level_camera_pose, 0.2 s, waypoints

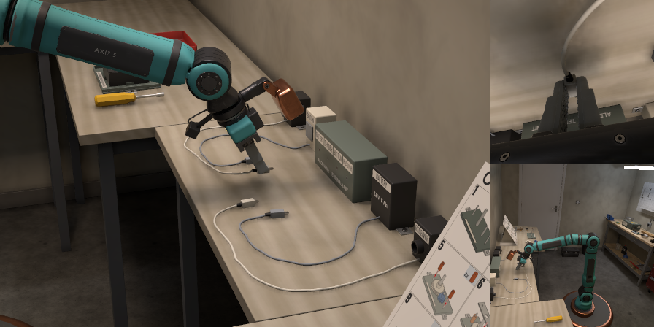R 19 665 1507, 42 90 11, -25 0 97, 12. Camera 1567, -1 40 92, 100 2 0
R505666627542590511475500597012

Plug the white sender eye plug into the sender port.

R524660630543590511475500597000
